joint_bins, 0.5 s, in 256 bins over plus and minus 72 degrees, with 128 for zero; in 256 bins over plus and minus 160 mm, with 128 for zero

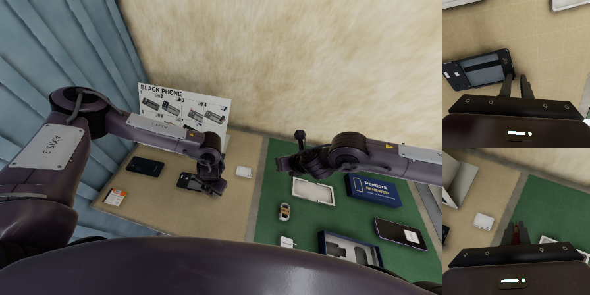R joints 100 65 -122 128 -43 -31 -55, 464 -199 972, 51 13 -85, 26 -97 0, 10. L joints 86 22 -116 109 -66 -12 -31, 359 64 875, 0 1 -100, -43 -90 -1, 17. Torso joints 807. Base. Head 5 54. Camera 128 5 1508, 58 5 -81, 9 -100 0

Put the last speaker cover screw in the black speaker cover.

128 128 128 128 128 128 128 0 126 116 139 110 128 138 136 31 128 128 128 128 128 128
